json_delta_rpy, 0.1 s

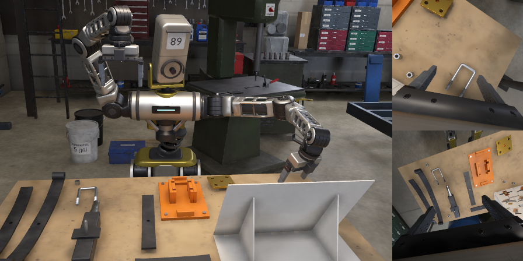R 376 -146 461, 0 0 -100, 0 100 0, 110. L 420 457 132, -39 -17 -90, -39 92 0, 96. Base. Camera 1590 1 720, -94 8 -33, 7 100 3

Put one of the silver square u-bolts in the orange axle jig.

{"left": {"position": {"x": 4.4, "y": 11.2, "z": -19.2}, "rotation": {"roll": -0.4, "pitch": 1.0, "yaw": -5.9}}}
